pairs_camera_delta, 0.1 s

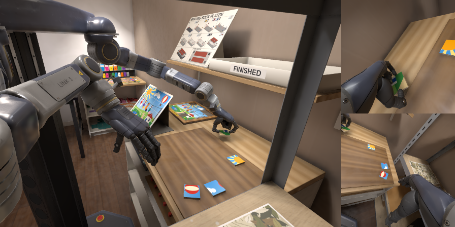R -94 105 479, -1 92 39, 97 11 -23, 96, tips 15 -12 123, 21 106 124, 4 106 125, -13 107 122, -28 104 102. L 263 100 873, -2 92 38, -100 -3 3, 28, tips 17 -18 107, 16 -78 108, 6 -44 65, -10 -41 58, -21 -41 52. Base. Camera 458, 1 -92 -39

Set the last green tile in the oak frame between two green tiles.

R: position x=+0 y=+0 z=+0 rotation rx=+0.0 ry=+0.0 rz=-0.1 | L: position x=-23 y=-22 z=+50 rotation rx=+0.0 ry=+10.8 rz=+4.1 grip=-15 thumb thumb_x=+0 thumb_y=-4 thumb_z=-1 index index_x=+0 index_y=+5 index_z=-2 middle middle_x=+0 middle_y=+0 middle_z=+1 ring ring_x=+0 ring_y=+0 ring_z=+1 little little_x=+1 little_y=+0 little_z=+0 | base forward=+0 left=+0 turn_left=+0.0
